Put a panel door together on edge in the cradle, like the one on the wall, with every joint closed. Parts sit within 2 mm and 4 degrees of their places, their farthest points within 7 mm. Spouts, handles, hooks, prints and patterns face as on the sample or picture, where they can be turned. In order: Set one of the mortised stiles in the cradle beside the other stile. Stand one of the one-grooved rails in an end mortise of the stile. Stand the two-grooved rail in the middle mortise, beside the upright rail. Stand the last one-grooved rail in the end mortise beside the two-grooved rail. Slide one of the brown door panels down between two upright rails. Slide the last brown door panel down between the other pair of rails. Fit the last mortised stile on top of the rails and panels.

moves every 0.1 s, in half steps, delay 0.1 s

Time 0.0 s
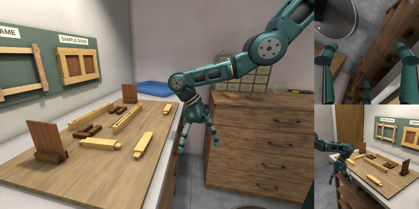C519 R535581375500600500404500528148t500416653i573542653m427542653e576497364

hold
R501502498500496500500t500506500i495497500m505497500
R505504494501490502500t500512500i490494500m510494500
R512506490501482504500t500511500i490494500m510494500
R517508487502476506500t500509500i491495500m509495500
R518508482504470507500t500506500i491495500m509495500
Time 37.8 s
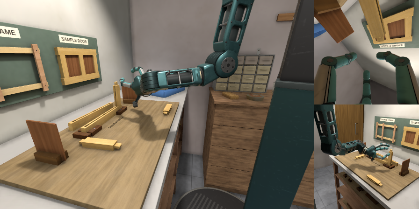C519 R467528431444484581464416459057t500464652i532518652m468518652e557509388

R521510506477520522500
R522510505477520522500
R522510505478520524500
R521510506478520524500
R521508506477522522500
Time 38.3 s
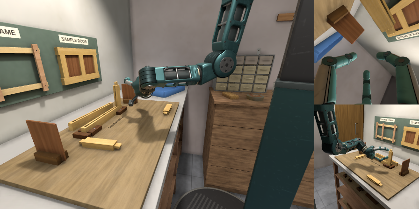C519 R474531433463492593479404484057t500464652i532518652m468518652e556508387

R521510506478522521500
R521510506478522521500
R521510506478522521500
R521510506480522522500
R521510506480522522500
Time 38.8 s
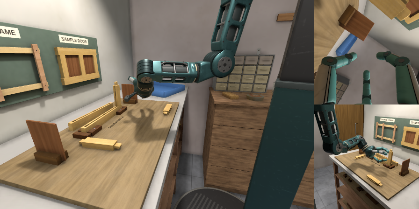C519 R480534435484506598498400506057t500464652i532518652m468518652e555508388

R519510504480520520500
R513506502488512513500
hold
hold
R508504501491510508500
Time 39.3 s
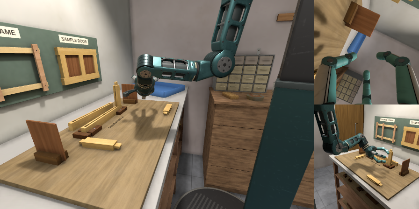C519 R483535435492515599509402515057t500464652i532518652m468518652e555508388

R517510504481520518500
R519510504480524522500
R521510506480524522500
R519510504478524521500
R519510504480524520500
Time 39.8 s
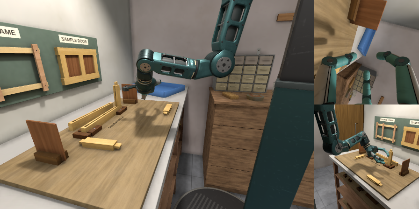C519 R488538436506530595529408527057t500464652i532518652m468518652e556508389

R519510504480524520500
R521510503481524521500
R521510503481524521500
R519510504478524521500
R519510504478524521500
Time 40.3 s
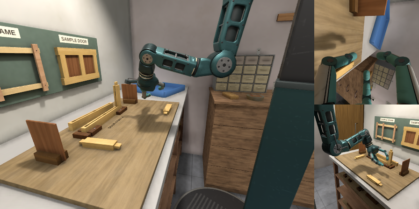C519 R494542437520552583555424535057t500464652i532518652m468518652e558509390

R519510504480524520500
R521510503480524520500
R520510502481526521500
R518510503483526520500
R519510504481524518500
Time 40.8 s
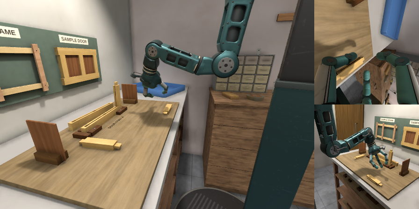C519 R500545437526571566576443531057t500464652i532518652m468518652e562509390

R521510503480524520500
R521510503480526520500
R521510503480526520500
R520510502480526520500
R520510502481526518500
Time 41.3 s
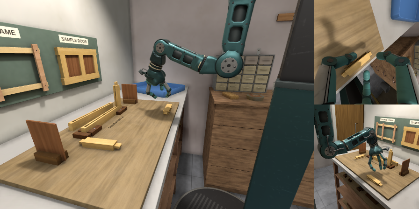C519 R505548437524585547590462521057t500464652i532518652m468518652e565509390

R520510502481526518500
R520510502481526518500
R520508502481526518500
R520510502481526518500
R520510502481526518500
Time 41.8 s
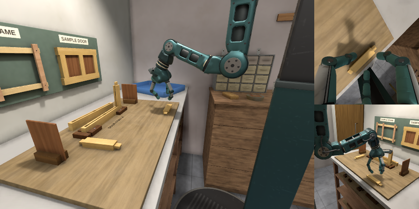C519 R510551437518595525598481503057t500464652i532518652m468518652e570509387

R521510500481526518500
R521510500481526518500
R518510500483524517500
R516508500485522516500
R511506501488516510500
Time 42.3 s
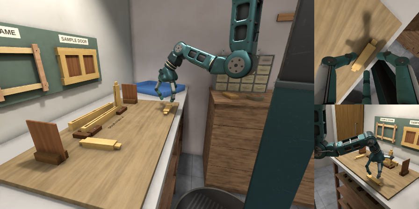C519 R515554436504600505598497481057t500464652i532518652m468518652e573509383

R508504501492510506500
hold
hold
hold
R502514499500502500500
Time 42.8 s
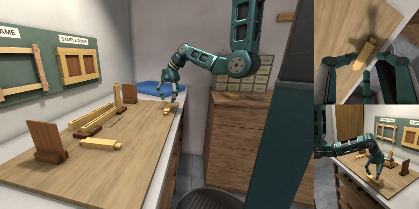C519 R516555436500600500597500475057t500464652i532518652m468518652e573509381

R502530499
R502540499
R500544500t500501500i498499500m502499500
R499540498t500504500i496498500m504498500
R499532498
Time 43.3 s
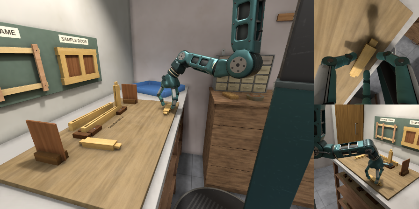C519 R517564436500600500597500474055t500464652i531518652m469518652e574508380

R500518500t500504500i497498500m503498500
Ri495497499m504498499
Rt500501500i499499500m501500500
Rt500502499i496498499m503498499
Rt500507498i492495497m509495497
Rt500503501i497498501m503498501
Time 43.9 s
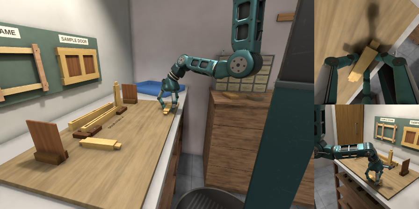C519 R516567436500600500597500474043t500469651i525515652m474515651e574508380

Rt500497501i502501501
Rm502499501
Rm504498500
Rm504498500
Rm504498500
